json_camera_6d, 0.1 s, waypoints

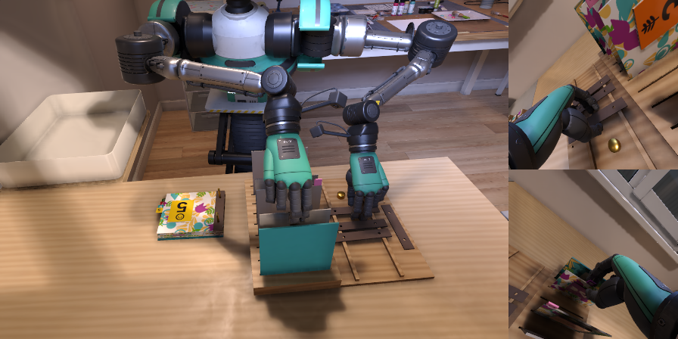R 74 73 550, 4 84 54, 7 53 -84, 10, tips 15 35 124, 24 60 125, 6 60 126, -10 40 66, -21 40 59. L 238 91 729, 4 77 64, -8 -63 77, 27, tips 15 -26 124, 24 -67 126, 7 -68 125, -10 -40 66, -22 -39 59. Base. Camera 570, -3 -77 -64
{"right": {"position": [0.074, 0.073, 0.550], "rotation": [0.996, -0.075, 0.040, 0.074, 0.533, -0.843], "gripper": 0.010, "thumb": [0.015, 0.035, 0.124], "index": [0.024, 0.060, 0.125], "middle": [0.006, 0.060, 0.126], "ring": [-0.010, 0.040, 0.066], "little": [-0.021, 0.040, 0.059]}, "left": {"position": [0.238, 0.091, 0.729], "rotation": [-0.996, 0.077, -0.036, -0.076, -0.634, 0.770], "gripper": 0.027, "thumb": [0.015, -0.026, 0.124], "index": [0.024, -0.067, 0.126], "middle": [0.007, -0.068, 0.125], "ring": [-0.010, -0.040, 0.066], "little": [-0.022, -0.039, 0.059]}, "base": [0.000, 0.000, 0.000]}

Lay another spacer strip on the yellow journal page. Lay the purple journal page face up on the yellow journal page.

{"right": {"position": [0.074, 0.073, 0.550], "rotation": [0.996, -0.075, 0.040, 0.074, 0.533, -0.843], "gripper": 0.010, "thumb": [0.015, 0.035, 0.124], "index": [0.024, 0.059, 0.125], "middle": [0.006, 0.059, 0.125], "ring": [-0.010, 0.040, 0.066], "little": [-0.021, 0.040, 0.059]}, "left": {"position": [0.238, 0.092, 0.730], "rotation": [-0.996, 0.075, -0.037, -0.076, -0.627, 0.775], "gripper": 0.026, "thumb": [0.015, -0.026, 0.124], "index": [0.024, -0.067, 0.126], "middle": [0.007, -0.067, 0.125], "ring": [-0.010, -0.040, 0.066], "little": [-0.022, -0.040, 0.059]}, "base": [0.000, 0.000, 0.000]}
